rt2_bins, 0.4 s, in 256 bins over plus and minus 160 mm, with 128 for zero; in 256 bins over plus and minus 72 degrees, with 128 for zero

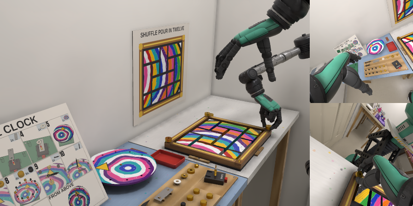R 274 -265 50, 1 0 -100, -95 30 -1, 17, tips 15 30 125, 24 62 125, 7 62 126, -10 43 56, -22 42 51. L 376 308 387, 0 0 -100, -100 0 0, 96, tips 15 12 123, 21 -106 124, 4 -106 125, -13 -107 122, -28 -104 102. Base. Camera 364 1119 574, 26 -91 -32, -96 -28 1

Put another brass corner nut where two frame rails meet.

0 127 128 127 128 128 119 249 128 128 128 128 128 128 128 128 128 128 128 128 128 128 128 128 128 128 128 128 128 0 128 128 128 128 128 128 128 128 128 128 128 128 128 128 128 128 128 128
